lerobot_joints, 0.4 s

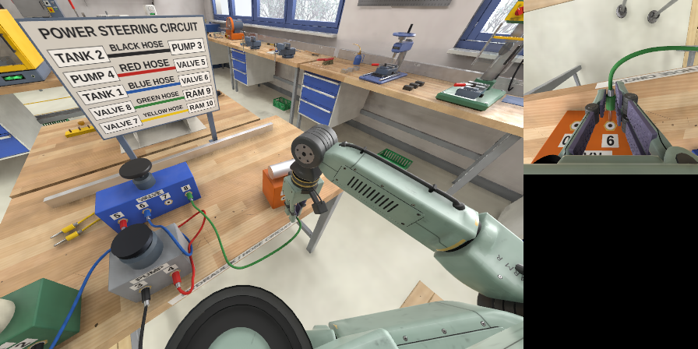R joints 106 97 -72 134 107 -95 23, 495 -199 56, 5 1 -100, -13 99 0, 14. Torso joints 616. Base. Head -16 44. Camera 235 -23 500, 69 -20 -69, -28 -96 0
{"j1.pos": 106.2, "j2.pos": 96.8, "j3.pos": -71.5, "j4.pos": 134.0, "j5.pos": 106.9, "j6.pos": -95.4, "j7.pos": 22.8, "grip.pos": 12, "t1.pos": 616.1, "forward.pos": 0.0, "left.pos": 0.0, "turn_left.pos": 0.0, "pan.pos": -16.1, "tilt.pos": 44.0}

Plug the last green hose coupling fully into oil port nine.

{"j1.pos": 104.2, "j2.pos": 97.2, "j3.pos": -71.9, "j4.pos": 132.8, "j5.pos": 106.4, "j6.pos": -95.3, "j7.pos": 23.1, "grip.pos": 0, "t1.pos": 616.2, "forward.pos": 0.0, "left.pos": 0.0, "turn_left.pos": 0.0, "pan.pos": -16.0, "tilt.pos": 44.0}
